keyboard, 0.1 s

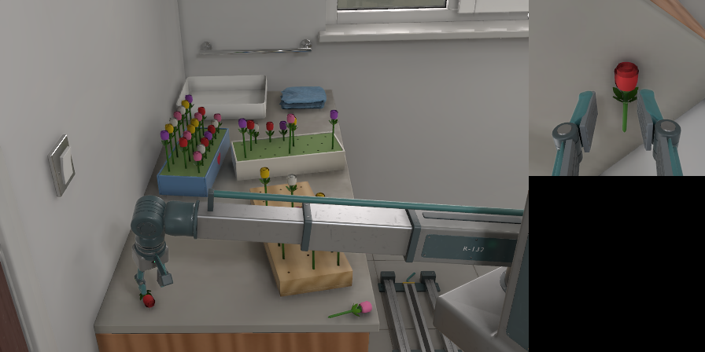R -298 911 1101, -13 97 21, -85 0 -53, 35. Base. Camera 983, -2 49 87, 100 3 0

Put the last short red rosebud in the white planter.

> s1
